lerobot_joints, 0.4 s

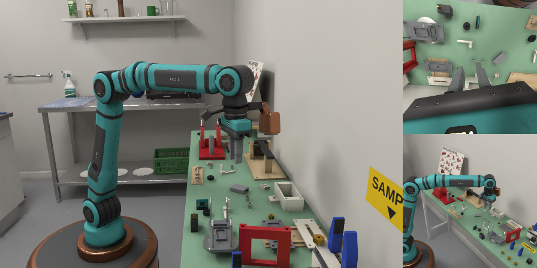R joints 28 12 78 1 90 -56, 700 -330 178, 0 1 -100, -48 88 1, 28. Camera 761 -1204 490, -17 95 -26, 98 17 -3
{"j1.pos": 27.5, "j2.pos": 12.0, "j3.pos": 78.2, "j4.pos": 0.6, "j5.pos": 89.7, "j6.pos": -56.1, "grip.pos": 25}

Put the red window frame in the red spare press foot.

{"j1.pos": 34.4, "j2.pos": 24.3, "j3.pos": 60.8, "j4.pos": 0.1, "j5.pos": 94.4, "j6.pos": -46.7, "grip.pos": 25}
